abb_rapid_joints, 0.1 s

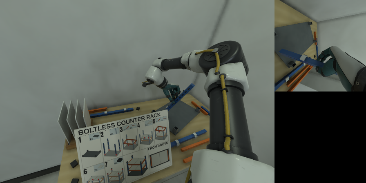R joints -27 126 75 -96 90 -114, 340 -615 238, -64 -9 -76, 14 -99 0, 15, tips 15 31 124, 24 60 125, 6 61 125, -10 40 64, -20 36 58. Torso joints 254. Base. Head -42 28. Camera 117 -67 631, 59 -59 -54, -67 -74 7
MoveAbsJ [-27.0,126.2,75.0,-95.9,89.5,-114.1], vmax, fine, tool0;
g_MoveTo 14.6;
Set_thumb [14.6,30.9,123.8];
Set_index [23.8,60.3,125.3];
Set_middle [5.7,60.7,124.9];
Set_ring [-10.0,39.8,63.5];
Set_little [-19.8,36.0,58.4];
Set_torso [254.0];
Set_base [0.0,0.0,0.0];
Set_head [-42.4,27.9];

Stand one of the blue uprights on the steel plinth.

MoveAbsJ [-29.6,127.0,71.0,-96.7,98.1,-118.4], vmax, fine, tool0;
g_MoveTo 0.1;
Set_thumb [17.0,51.8,116.5];
Set_index [22.0,49.5,121.5];
Set_middle [5.4,51.8,120.9];
Set_ring [-10.1,39.9,63.2];
Set_little [-19.1,36.0,58.6];
